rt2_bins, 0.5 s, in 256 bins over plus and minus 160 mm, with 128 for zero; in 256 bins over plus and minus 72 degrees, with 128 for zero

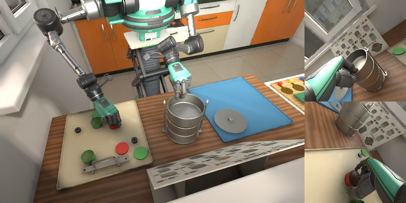R 473 -359 30, 7 -7 -99, 86 50 2, 40, tips 15 9 124, 15 85 126, 7 43 74, -10 40 66, -21 39 60. L 546 -65 153, 27 0 -96, -96 -1 -27, 0, tips 15 -41 124, 24 -52 126, 6 -54 125, -10 -43 56, -22 -42 51. Base. Camera 987 -325 624, -68 22 -70, 35 94 -5

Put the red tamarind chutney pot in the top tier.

0 128 128 128 128 128 128 150 128 128 128 128 128 128 128 128 128 128 128 128 128 128 128 127 126 128 127 132 129 255 128 128 128 128 128 128 128 127 128 128 128 128 128 128 128 128 128 128
